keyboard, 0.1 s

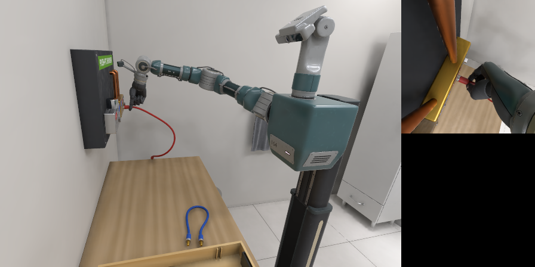R -335 264 1037, -20 86 -46, -20 43 88, 0, tips 12 53 118, 15 63 125, 6 45 62, -10 43 56, -22 41 51. Base. Camera 635, 2 34 94, 100 -6 0

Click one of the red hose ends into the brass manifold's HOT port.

-
